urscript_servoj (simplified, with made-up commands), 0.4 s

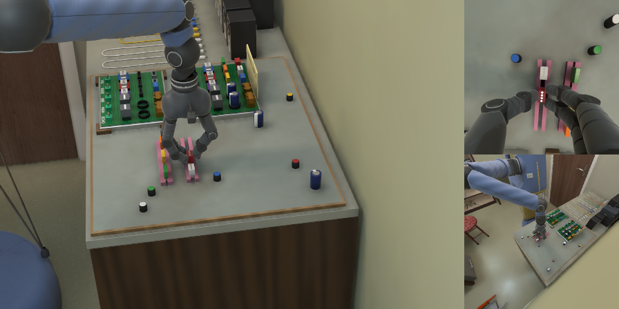R joints 112 39 -123 106 -68 11 -34, 753 -247 51, 0 0 -100, -99 -15 0, 9, tips 0 -16 176, 15 16 177, -15 15 178. Torso joints 608. Base. Camera 878 -1715 1112, -1 81 -59, 100 0 -3
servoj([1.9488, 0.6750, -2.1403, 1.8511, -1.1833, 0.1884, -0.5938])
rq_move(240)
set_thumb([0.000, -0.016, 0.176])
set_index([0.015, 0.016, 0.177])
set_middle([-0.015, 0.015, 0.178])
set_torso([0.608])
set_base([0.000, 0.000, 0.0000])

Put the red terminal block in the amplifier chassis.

servoj([1.9973, 0.6356, -2.1075, 1.8860, -1.2129, 0.2360, -0.5224])
rq_move(255)
set_thumb([0.000, -0.009, 0.173])
set_index([0.015, 0.011, 0.176])
set_middle([-0.015, 0.009, 0.175])
set_torso([0.607])
